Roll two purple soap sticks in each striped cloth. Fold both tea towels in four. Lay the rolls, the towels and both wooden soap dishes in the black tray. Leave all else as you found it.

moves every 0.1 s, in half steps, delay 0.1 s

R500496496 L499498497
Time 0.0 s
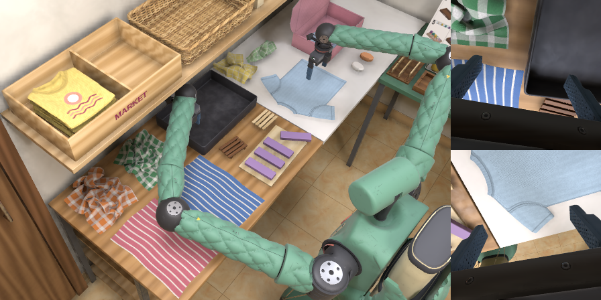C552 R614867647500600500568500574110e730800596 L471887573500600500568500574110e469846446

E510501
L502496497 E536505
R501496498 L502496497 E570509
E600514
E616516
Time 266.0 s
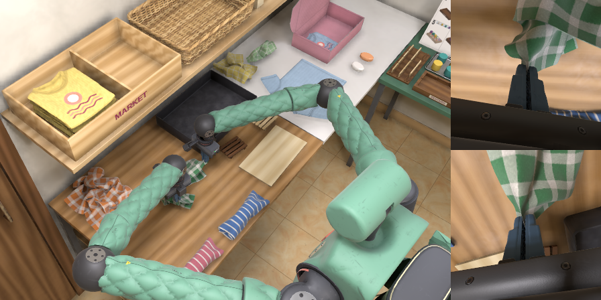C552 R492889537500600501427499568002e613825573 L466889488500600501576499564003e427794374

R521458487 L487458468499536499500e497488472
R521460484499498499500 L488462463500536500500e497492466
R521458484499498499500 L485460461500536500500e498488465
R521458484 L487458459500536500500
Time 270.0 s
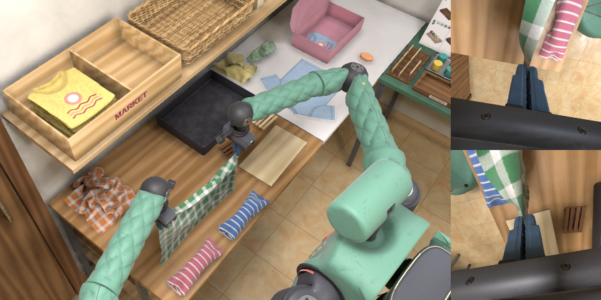C552 R522850517500600500423500564002e632808577 L458850438501600500577499437003e432783315

hold
hold
hold
hold
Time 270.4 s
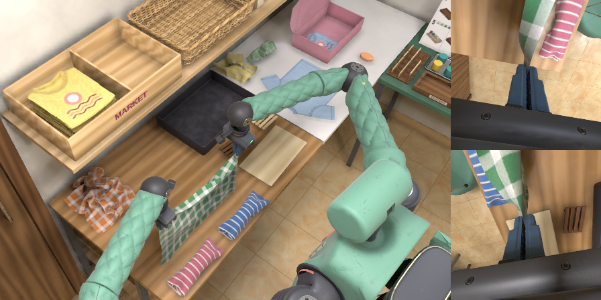C552 R522850517500600500423500564002e632808577 L458850438501600500577499437003e432783315

R500496500501500501500 L500496503501500501500
R483490514507498507500 L483490509506500508500
R468484530510498513500e492492500 L465484516511498514500
R455484540512498517500 L454482525513498518500
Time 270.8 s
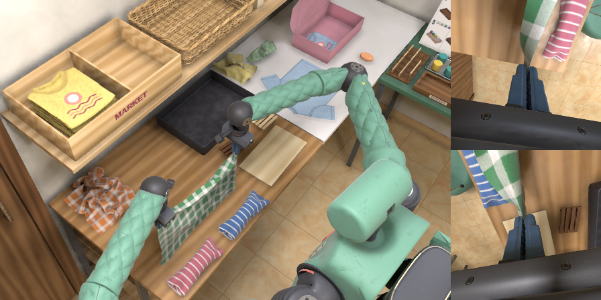C552 R519849519497600503422496563002e631807577 L455849440497600502577503437003e432783315

R451488542513498518500 L449486532513498518500e496496513
R447492543513498515500 L448490539513500515500e495494523
R445496547511500514500 L445494542511500514500
R443498550510500513500 L441498546510500513500
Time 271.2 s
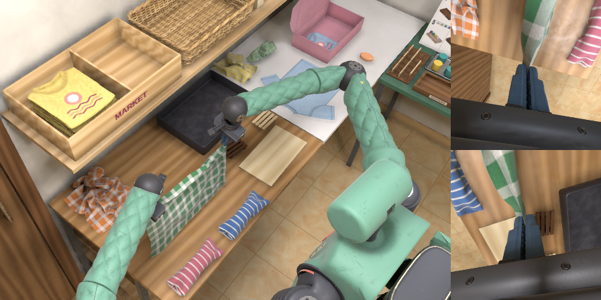C552 R509848527487599511423483561002e629806577 L444848446487598511577517439003e432782316

R440496550510500513500 L441498549510500513500
R438496549510500513500 L440496550510500513500e491498541
R443498547511500514500 L440496550511500514500
R447498546511500514500e473502496 L444494546511500514500
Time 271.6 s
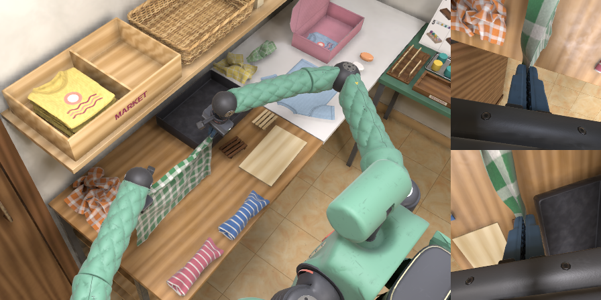C552 R496848537479596517425473560002e624807576 L431848456479596517575527440003e430782321

R450496543510500513500 L450498543510500513500
R452496537509500511500 L455496540509500511500
R458498534506500508500 L457498536506500508500e491502541
R462500533504500507500 L462500533504500507500e492498540
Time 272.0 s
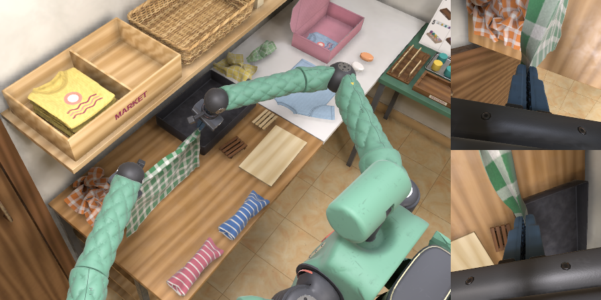C552 R485848546472593523427463558002e620807576 L421848465471593523573537442003e429783326

R462500533504500507500 L464500532504500507500
R466502529504500507500 L466502529504500507500
R471500524506500506500 L471500524506500506500
R479502519506500506500 L479500519506500506500
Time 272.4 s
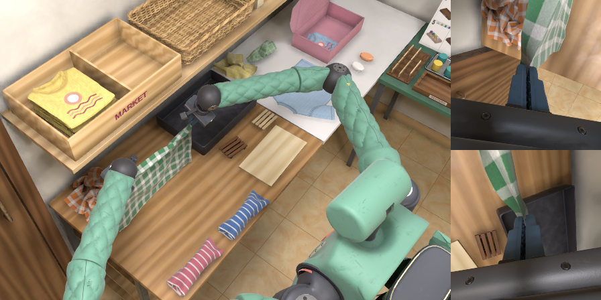C552 R477849552468591526429459557002e616807575 L412849471467591525571541443003e428783331

R486504511 L487500513
R492504509501500504500 L492502509
R494504506 L494504506
R499506504 L496506504
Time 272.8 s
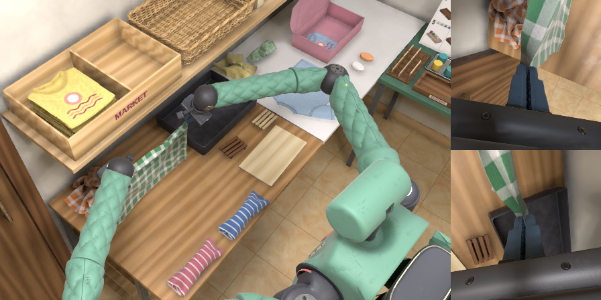C552 R473850555466590528430456556002e614808575 L409850474466590527570544444003e428784333

R499506501 L499508504
R500510500500500500500 L501510501
R504512499499500499500 L506510497
R511516494497500497500 L511514491499500499500e497504517
